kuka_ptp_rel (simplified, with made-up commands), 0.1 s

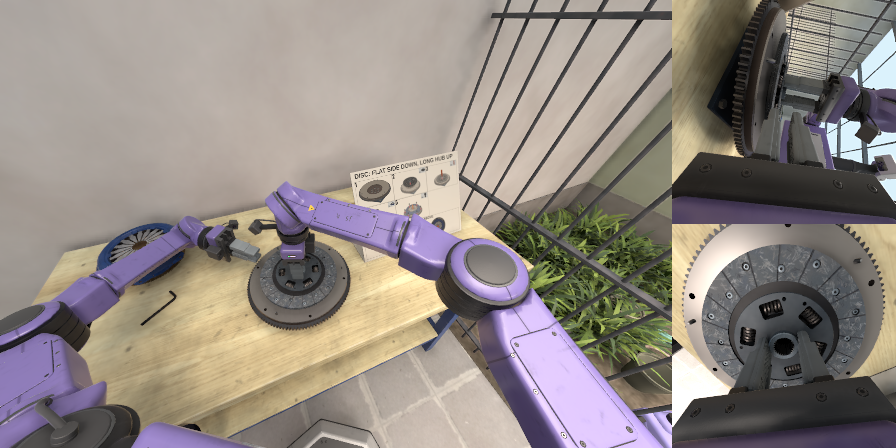R joints 99 -15 84 60 70 104 -61, 460 178 944, 0 3 -100, 98 21 1, 35. L joints 51 69 117 75 126 113 -50, 478 310 947, -13 -99 -10, -1 -10 100, 15. Torso joints 705. Base. Camera 133 16 1426, 72 14 -68, 19 -98 0

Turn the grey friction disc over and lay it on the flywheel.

R: PTP_REL {A1 -0.03, A2 -0.18, A3 -0.13, A4 -0.26, A5 -0.05, A6 0.10, A7 -0.19}
R: GRIP(25.0)
L: PTP_REL {A1 0.29, A2 0.03, A3 -0.02, A4 -0.14, A5 -0.09, A6 0.28, A7 0.10}
